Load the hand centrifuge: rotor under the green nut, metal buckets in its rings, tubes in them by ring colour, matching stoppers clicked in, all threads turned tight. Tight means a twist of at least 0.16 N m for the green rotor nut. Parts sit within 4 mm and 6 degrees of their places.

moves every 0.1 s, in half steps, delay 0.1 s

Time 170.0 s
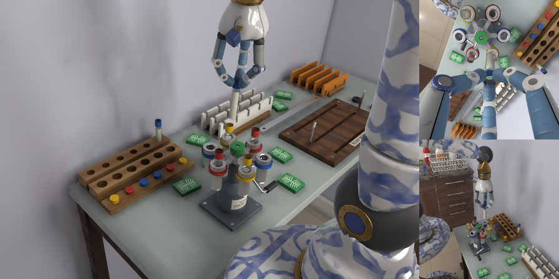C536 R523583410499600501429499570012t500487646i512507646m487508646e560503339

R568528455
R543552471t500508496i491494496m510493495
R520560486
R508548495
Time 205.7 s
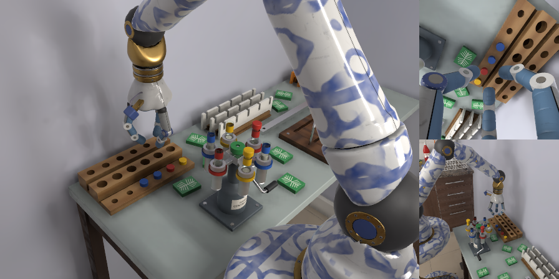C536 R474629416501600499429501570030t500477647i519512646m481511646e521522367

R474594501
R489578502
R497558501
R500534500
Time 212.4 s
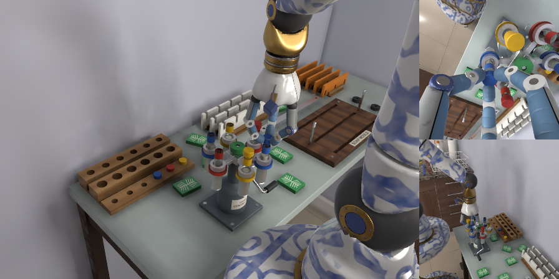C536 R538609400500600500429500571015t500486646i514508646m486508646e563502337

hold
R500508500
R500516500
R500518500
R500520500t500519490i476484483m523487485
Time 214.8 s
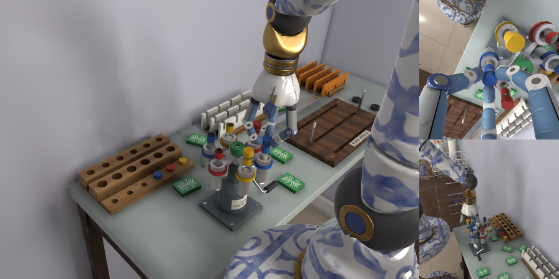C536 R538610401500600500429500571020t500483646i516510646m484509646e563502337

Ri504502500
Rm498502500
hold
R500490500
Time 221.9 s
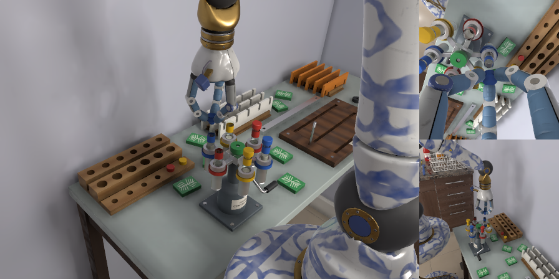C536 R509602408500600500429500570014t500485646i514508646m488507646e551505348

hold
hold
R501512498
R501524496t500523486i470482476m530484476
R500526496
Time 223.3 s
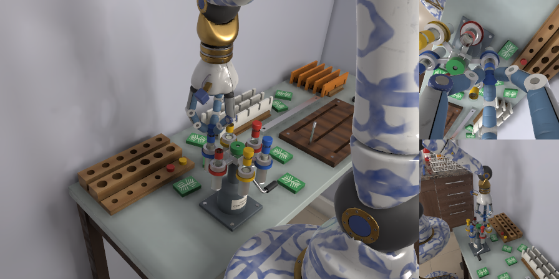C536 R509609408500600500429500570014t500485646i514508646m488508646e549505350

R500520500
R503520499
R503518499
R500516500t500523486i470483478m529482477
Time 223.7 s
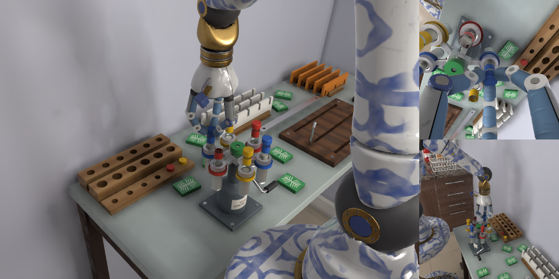C536 R510611408500600501429499570014t500486645i514508645m488508645e548505350

R500510500
R500504500
R500498500
R500494500
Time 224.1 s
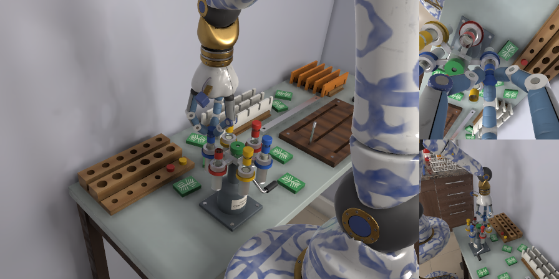C536 R510610408500600500429500570014t500486645i514508645m488508645e548505350

hold
hold
R500498500
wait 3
Rt500512494i483491491m516490490
Rt500499500i499500500m501500500
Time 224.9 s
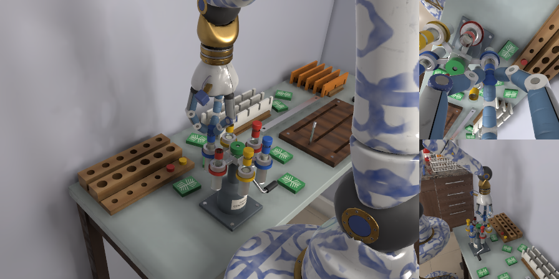C536 R510610408500600500429500570014t500486645i514508646m488508646e549505350

Ri501500500m499500500
Rt500499500i501501500m499501500
Rt500499499i501501499m499501499
Rt500498499i502501499m499501499
Rt500497499i503502499m497502499
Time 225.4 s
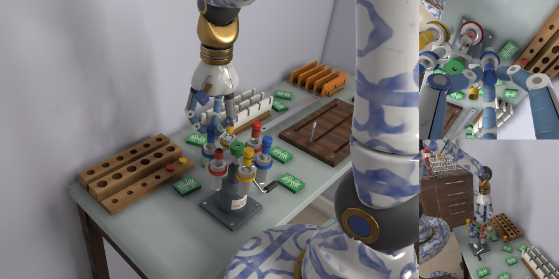C536 R510610408500600500429500570020t500483646i517509646m486509646e549505350

Rm498501500
Rt500498501i501501501m496502501
Rt500498501i501500501
R500490500t500498501i500500501m497501501
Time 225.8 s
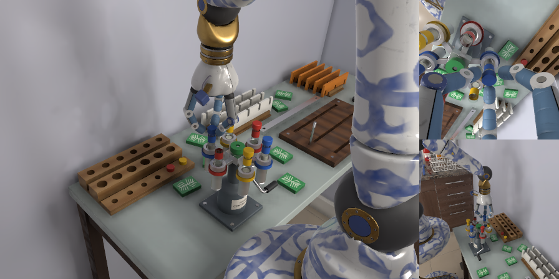C536 R510610408500600500429500570026t500479645i519511646m483511646e549505350

R500470500t500498501
R493452508
R477444521
R460470539i500501500
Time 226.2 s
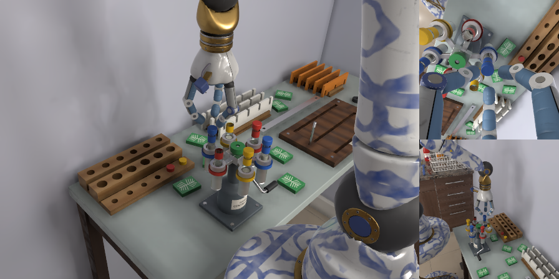C536 R509602409500600500429500570029t500477647i519511646m481511647e550505348

R446518553
R440558559
R440576557e429544565
R446584553
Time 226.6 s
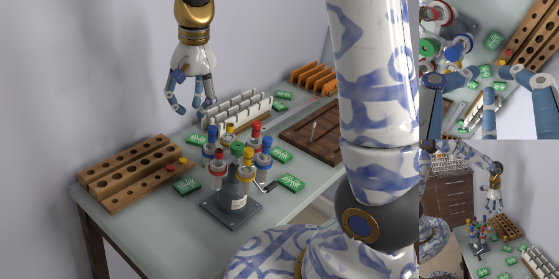C536 R497607419501600499429501570029t500477647i519512646m481511647e541509358

R451590546
R460596539
R469604531
R479602522
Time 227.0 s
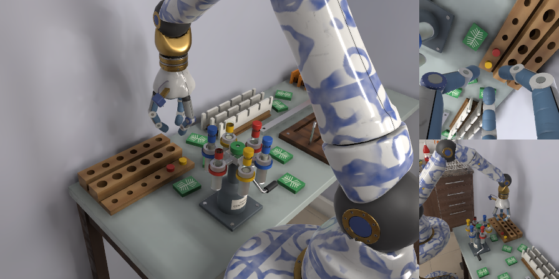C536 R488626428501600499429501570029t500477647i519512646m481511647e528520370

R487594512
R494578504
R497556501
R500534500
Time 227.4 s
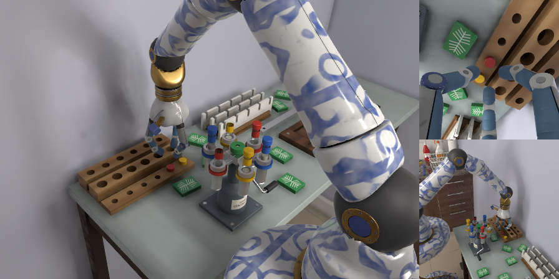C536 R485645431501600500429501571029t500477647i519512646m481511647e521530378

hold
hold
hold
hold
R500512500
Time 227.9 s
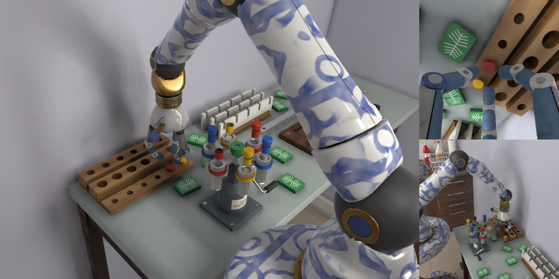C536 R485648431500600500429500571029t500477647i519512646m481511647e520532380

R500524500
R499534502
R499534502
R500530500
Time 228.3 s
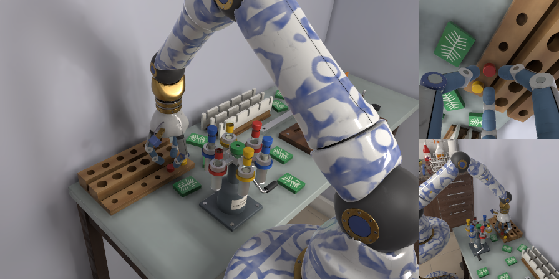C536 R485652431500600500429500571029t500477647i519512646m481511647e519535381

R500522500
R500512500
hold
hold
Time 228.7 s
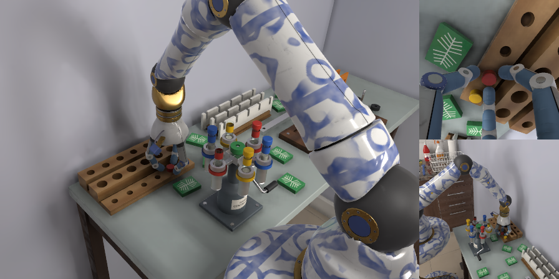C536 R485657431500600500429500571029t500477647i519512646m481511647e517537383

hold
Rt500505500i496497500m504498500
hold
Rt500505500i496497500m505497500
Rt500505500i496497500m505497500
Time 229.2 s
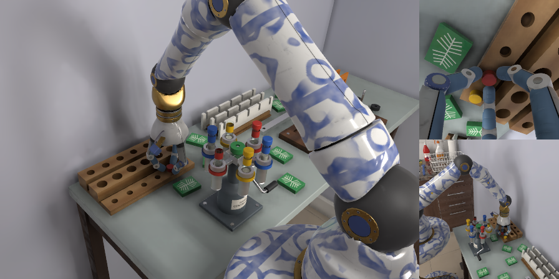C536 R485657431500600500429500571022t500481647i516510647m483510647e517537383

Rt500505500i496497500m505497500
Rt500501500i499500500m501499500
Rt500510495i487493493m513492492
Rt500519488i476486483m524486482
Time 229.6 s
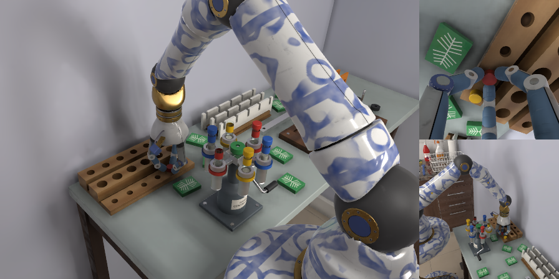C536 R485657431500600500429500571018t500483647i515509647m485509648e518537383

Rt500526484i469482475m532482474
Rm530482476
R500490500t500524485
R500472500
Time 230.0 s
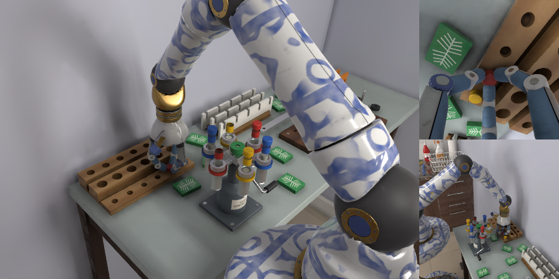C536 R485657431500600500429500571014t500485646i514508646m487507646e517537383

R502450501
R502428501
R500412500
R500402500
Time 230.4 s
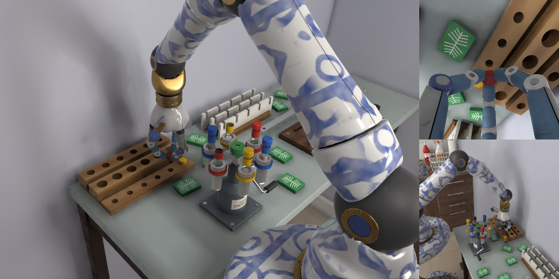C536 R485645431500600500429500571014t500486646i513508646m487507646e520532380

R503398499
R507398494
R513400483
R522406470
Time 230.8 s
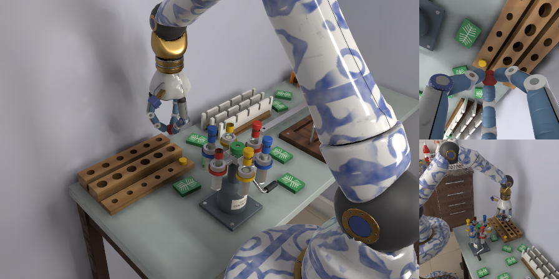C536 R486624430500600500429500570014t500486646i513508646m487507646e526523373

R532416454m530484477
R543432441
R552448430
R558464424
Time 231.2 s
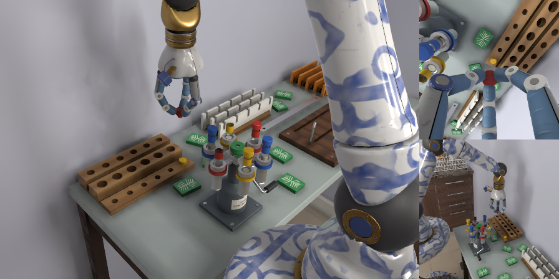C536 R493607420500600501429499570014t500486646i514508646m487508646e536512361

R560472420
R560476418
R559480422
R554486430
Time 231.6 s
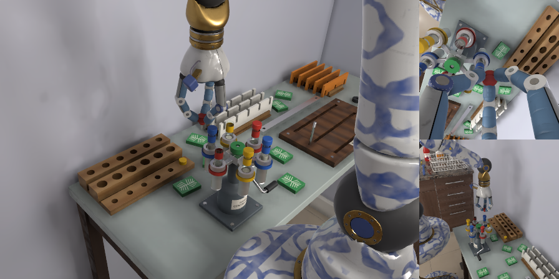C536 R506601403500600501429499570014t500486646i514508646m487508646e550505347

R538496448
R519510471498500499500
R509516488
R503512497
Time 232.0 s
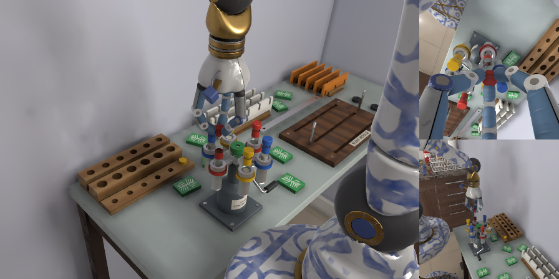C536 R513601394500600501429499570014t500486646i514508646m487508646e560502337

R501506498
hold
R500502500
hold
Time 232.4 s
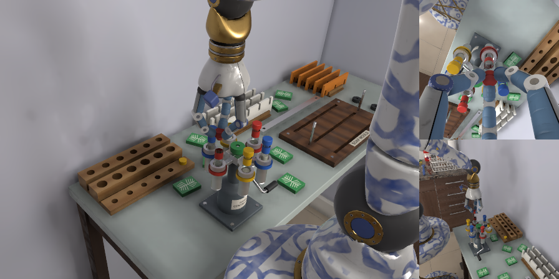C536 R513602394500600500429500570014t500486646i514508646m487508646e559503338

hold
R500512500
R502522501
R502526501
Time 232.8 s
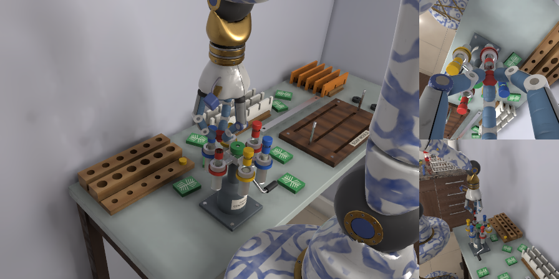C536 R513604394500600500429500570014t500486646i514508646m487508646e559503338

R503522499
R501516498
R500512500
R500508500
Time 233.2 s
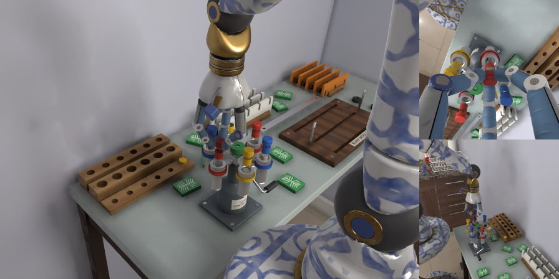C536 R514608394500600500429500571014t500486646i514508646m487508646e557503340

hold
hold
hold
R500508500
R500516500
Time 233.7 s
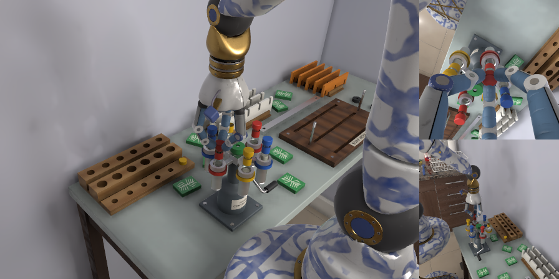C536 R514610394500600500429500571014t500486646i514508646m487508646e557503340

R500520500
R500522500t500523486i470482476m530484477
R500522500i470482477m530482477
hold
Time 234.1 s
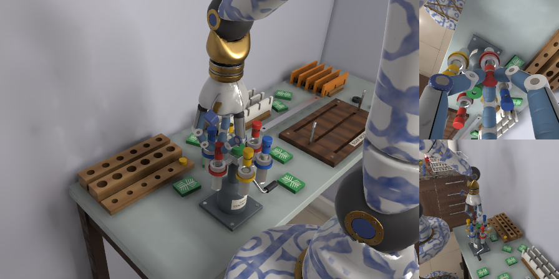C536 R514611394500600501429499571014t500486645i514508645m487508645e556503341

R502512501
R502506501
R500500500
R500496500
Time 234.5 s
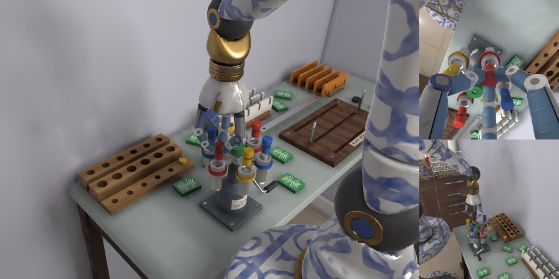C536 R514610394500600500429500571014t500486645i514508645m487507645e556503341

hold
R500498500
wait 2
Rt500518490i477486484m524486484
Rt500506497i491495496m509495496
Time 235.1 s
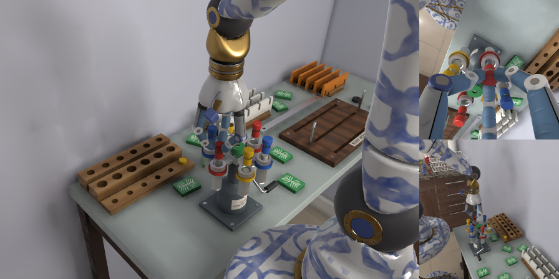C536 R514610394500600500429500571014t500486645i514508646m487507646e556503341

Rt500499500i501500500m499500500
Rt500499500i501501500m499501500
Rt500499500i501501500
Rt500498499i501501499m499501499
Rt500496499i503502499m497502499
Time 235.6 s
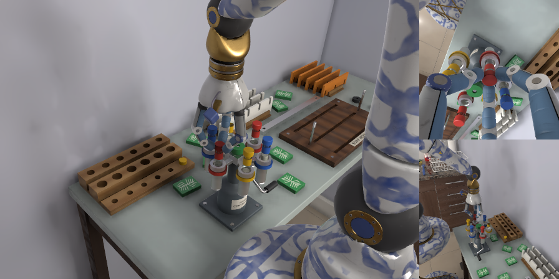C536 R514610394500600500429500571019t500483646i516510646m485509646e556503340

hold
Rt500498500i502501500m497502500
Rt500498501i502500501m498501501
R500496500i501500501m498501501
